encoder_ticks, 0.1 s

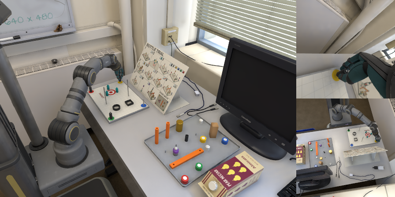R joints -38 47 8 61 -15 36 15, 523 424 785, 0 0 -100, 81 59 0, 9, tips 12 27 104, 20 47 105, 5 50 105. Torso joints 365. Base. Camera 16 -747 1541, 43 68 -60, 84 -54 -1
1616,2588,2137,2742,1872,2452,2221,9,12,27,104,20,47,105,5,50,105,365,0,0,2048

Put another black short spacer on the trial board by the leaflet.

1615,2594,2134,2751,1870,2438,2224,0,12,32,103,20,45,104,5,46,103,365,0,0,2048
